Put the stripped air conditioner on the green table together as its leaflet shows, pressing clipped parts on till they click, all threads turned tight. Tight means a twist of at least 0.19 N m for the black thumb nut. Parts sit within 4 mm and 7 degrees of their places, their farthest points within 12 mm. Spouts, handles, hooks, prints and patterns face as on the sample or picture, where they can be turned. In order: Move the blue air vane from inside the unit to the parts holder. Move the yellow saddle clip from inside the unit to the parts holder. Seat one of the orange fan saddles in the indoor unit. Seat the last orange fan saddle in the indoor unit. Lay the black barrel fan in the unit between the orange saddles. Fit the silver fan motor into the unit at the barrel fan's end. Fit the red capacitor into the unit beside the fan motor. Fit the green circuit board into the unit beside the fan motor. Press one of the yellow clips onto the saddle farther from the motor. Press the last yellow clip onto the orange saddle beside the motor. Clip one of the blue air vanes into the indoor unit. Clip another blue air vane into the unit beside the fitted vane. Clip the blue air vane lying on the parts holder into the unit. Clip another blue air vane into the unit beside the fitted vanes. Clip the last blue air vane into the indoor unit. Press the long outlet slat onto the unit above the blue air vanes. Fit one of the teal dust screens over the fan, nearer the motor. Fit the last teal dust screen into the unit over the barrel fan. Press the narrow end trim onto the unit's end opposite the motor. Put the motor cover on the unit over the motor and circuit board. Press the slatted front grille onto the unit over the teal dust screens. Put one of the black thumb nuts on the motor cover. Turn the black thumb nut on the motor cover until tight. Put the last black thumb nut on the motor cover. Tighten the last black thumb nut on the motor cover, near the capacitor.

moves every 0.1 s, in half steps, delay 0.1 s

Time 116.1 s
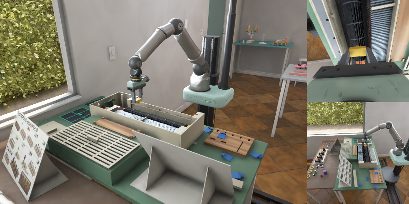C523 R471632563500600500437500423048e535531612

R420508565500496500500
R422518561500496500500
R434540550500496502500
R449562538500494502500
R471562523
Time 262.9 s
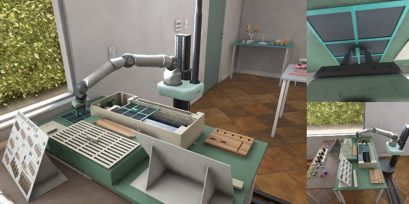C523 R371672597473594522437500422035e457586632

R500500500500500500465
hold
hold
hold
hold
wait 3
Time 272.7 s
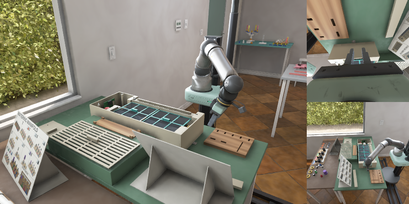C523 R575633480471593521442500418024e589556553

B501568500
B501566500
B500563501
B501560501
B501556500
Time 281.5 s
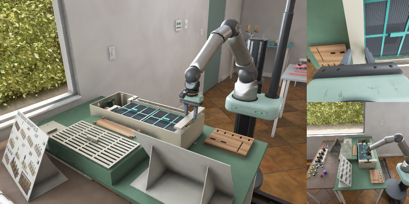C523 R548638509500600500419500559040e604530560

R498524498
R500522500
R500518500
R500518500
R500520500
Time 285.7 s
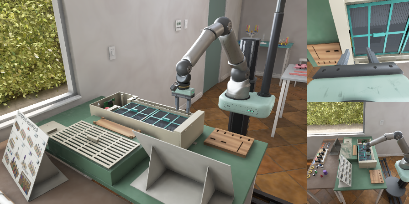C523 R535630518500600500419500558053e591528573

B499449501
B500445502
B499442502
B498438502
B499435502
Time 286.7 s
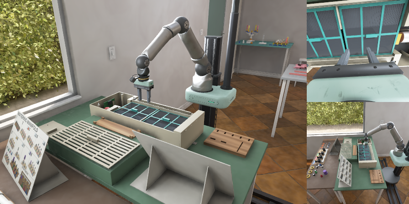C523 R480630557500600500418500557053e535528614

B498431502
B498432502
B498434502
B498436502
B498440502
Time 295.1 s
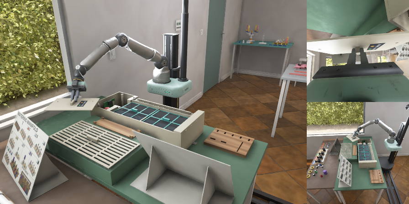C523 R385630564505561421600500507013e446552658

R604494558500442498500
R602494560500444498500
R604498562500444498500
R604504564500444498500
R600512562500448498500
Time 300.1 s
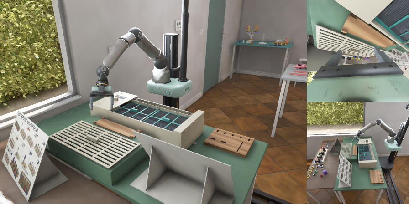C523 R426634526494576435600504496101e476549628

R486522393482548507500
R488522391478546505500
R488518395476542505500
R490516404476538505500
R495510428482528505500
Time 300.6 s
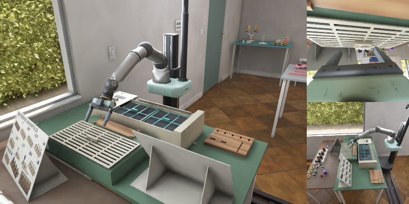C523 R422639497462562432589503454101e494575606

R496508454490516504500
R487506474492514502500e517578481
R497508474492510502500e523582483
R511504476e518566489
R508500488e510540494
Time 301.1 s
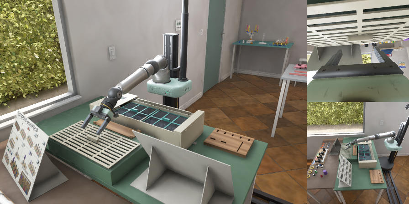C523 R422641486452555432581499442101e500597600

hold
hold
hold
hold
hold
R498510502500502502500
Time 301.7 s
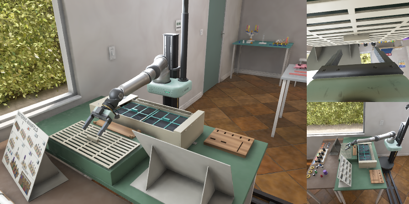C523 R422641485451555432581500442101e500599600

R498520502
R500534500498500502500
R498540500498500502500e504530500
R500536500e502532498
R500522500
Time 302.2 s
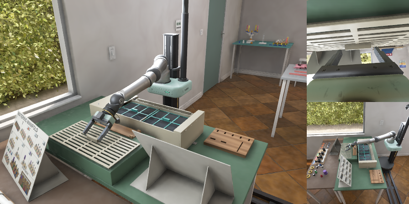C523 R422649485450554432581500441101e501605600

R500508500
hold
hold
R498500502500500500460
R498500502500500500460
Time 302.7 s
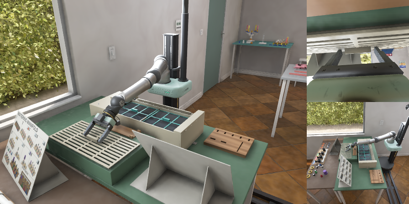C523 R422650485450553432581500441089e501606600

R500500500500500500460
R500500500500500500490
R500500500500500500490
R500500500500500500490
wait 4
R500488500
R502472500
R512446506
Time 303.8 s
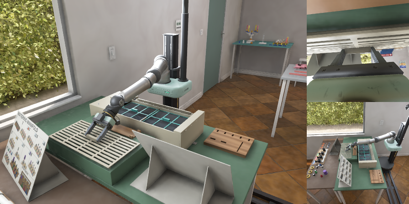C523 R422648485450554432581500441078e501604600

R525430519e558440494
R549428534
R564438546
R574448553
R576456557e597422528
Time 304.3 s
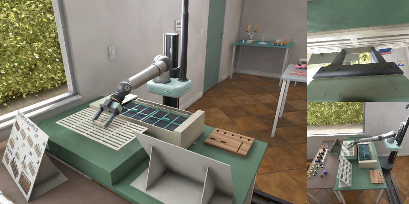C523 R436631495450553432581500441078e524582602

R582470561e595432534
R584484561e589440539
R584494561e587454541
R584500563e588468543
R586500563e588476547
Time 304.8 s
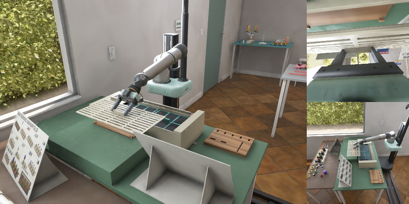C523 R459627512450554432581500441078e549567612

R586500561e586484551
R584504561e586494553
R584510561e584500555
R582516559e578506555
R578518555e572512555
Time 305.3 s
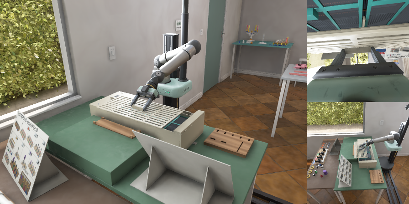C523 R482629529450554432581500441078e573566627

R562516544500500500500e556512546
R545512534e539508535
R523508519e521504521
R510502506e508502506
Re504502502
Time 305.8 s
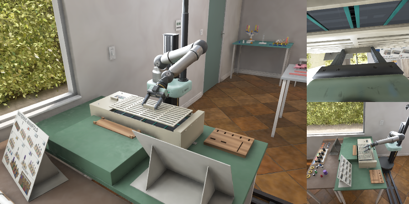C523 R493632537450554432581500441078e582567635

hold
hold
hold
hold
R500510502
R500522502498500500500
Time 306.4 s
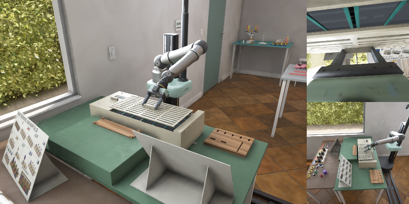C523 R493633537450554432581500441078e583569635

R500526502
R500526502
R500522502
R500520500
R500516500
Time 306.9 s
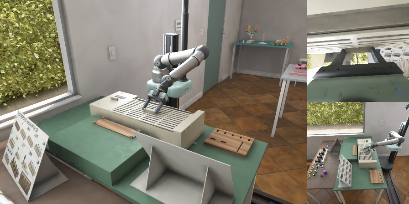C523 R493640537450553432581500441078e586577634

R500518500
R502520500
hold
hold
R500506500
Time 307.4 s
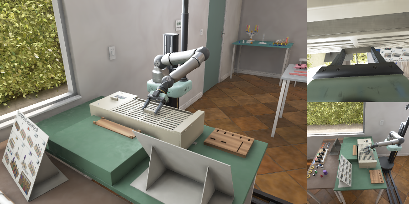C523 R493640537450552431581500441078e586579634

R500494500
R500492500
hold
hold
R500496500498500500513
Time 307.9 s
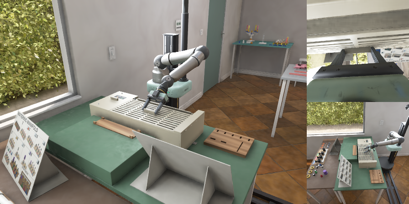C523 R493640537450554432581500441078e585576634

R500498498
R502504500500500500500
R500502500
hold
hold
R500488500e500492504
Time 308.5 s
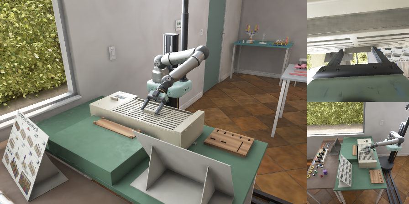C523 R493640537450553432581500441091e585577634

R500470500e494470508
R500442500e481434515
R500418500
R500412502
R500416502e439384536
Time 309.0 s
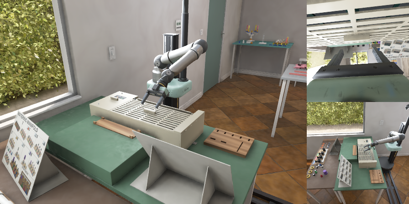C523 R493625537450553432581500441091e578557639

R498424500
R498434498
R498440498e364384541
R500442500e391420538
R502452502e433456528
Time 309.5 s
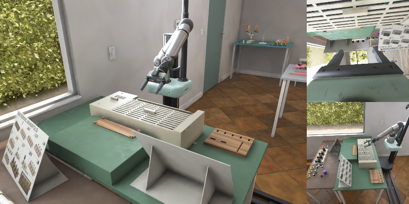C523 R493605537450553432581500441091e549527650

R502470500
R500486500
hold
hold
hold
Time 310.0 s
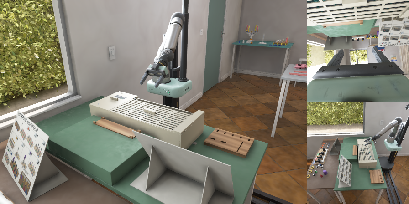C523 R493600537450553432581500441091e545523653

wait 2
R498502500
R494502500504496504500
R488504502508494506500
R482506503510490510500
R476506505512486512500
R472508505515484517500
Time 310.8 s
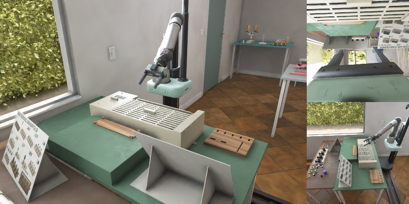C523 R490601538451554432584509447091e542523652

R464512509519482519500
R462514511521478521500
R458514512523474525500
R455516514525470527500
R451518520527468527500
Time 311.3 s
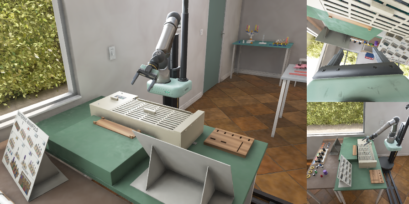C523 R479604540454558433588536470091e535522650

R447520524531466529500e462494499
R447520528533462531500e458492500
R447520532533458533500e460492503
R449522536533454535500e460494505
R448524540535450535500e458494506
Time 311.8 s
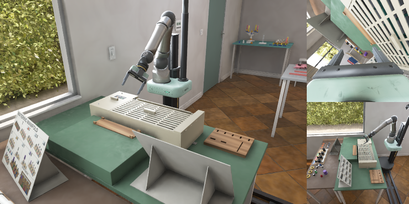C523 R465610548459565436576564516091e525520650

R448524546535450533500e458494508
R450526552533448533500e460494511
R454526556533444533500e460494513
R456522558533442533500e461492517
R458524562533440533500
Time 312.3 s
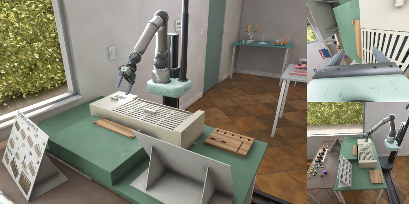C523 R451616562469573440530568567091e513518654

R464524567531438531500
R467522571529438529500
R471522573527436529500
R475520573525436527500e467494529
R481518575523436525500e469492531
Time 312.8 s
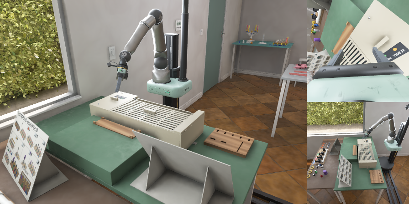C523 R442623581481582446465546582091e504517661

R485516578521436525500e475494527
R489514574519436523500e479494527
R493514574517438519500
R495512574515440517500
R497510572513442517500
